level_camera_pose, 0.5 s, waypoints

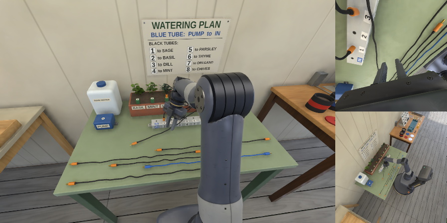R 14 518 473, -23 94 -26, 75 0 -67, 25. Base. Head -6 41. Camera 609, 0 66 75, 100 0 0
R503630368477594474575500433025 B500500500 E500500

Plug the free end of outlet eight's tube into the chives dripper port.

R468639363436570469544500410025
